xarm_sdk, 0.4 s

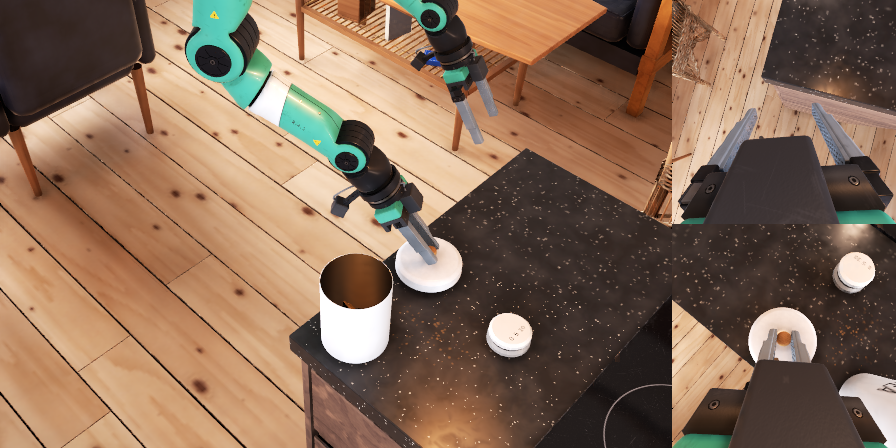R 254 -135 49, 53 14 -83, 25 -97 0, 19. L 238 200 64, 48 0 -88, 0 -100 0, 80. Base. Camera 483 -981 1013, -30 63 -72, 91 42 0
right.set_servo_cartesian([254.2, -135.1, 49.1, 179.9, -33.5, 14.7])
right.set_gripper_position(206)
left.set_servo_cartesian([237.8, 199.6, 63.7, -180.0, -28.6, 0.0])
left.set_gripper_position(850)
base.move(0.0, 0.0, 0.0)

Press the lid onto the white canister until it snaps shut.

right.set_servo_cartesian([247.2, -158.1, 144.5, 179.7, -32.6, 9.2])
right.set_gripper_position(0)
left.set_servo_cartesian([237.8, 199.6, 63.8, -180.0, -28.7, 0.0])
base.move(-0.1, -0.1, 0.0)
